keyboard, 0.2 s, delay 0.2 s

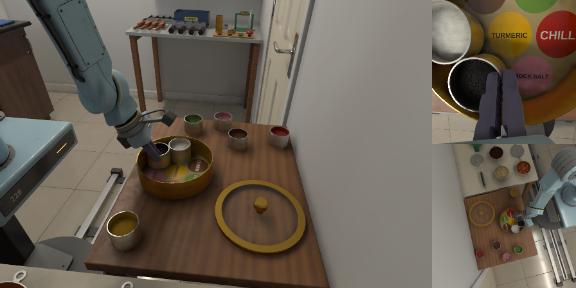R -132 400 498, 46 89 5, 12 -1 -99, 3. Base. Camera 450, 2 59 81, 100 -4 0

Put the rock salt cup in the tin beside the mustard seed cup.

> z11
